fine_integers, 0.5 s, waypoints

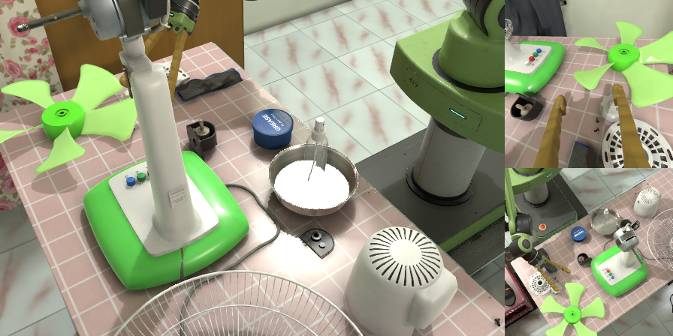R 776 -216 57, 69 33 -65, 44 -90 0, 87. Camera 1014 554 643, -37 -59 -72, -85 53 0
77647,-21579,5719,-26247,-6046,-12153,8650

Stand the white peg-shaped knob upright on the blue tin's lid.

77956,-22445,5456,-24174,-6492,-14165,8650
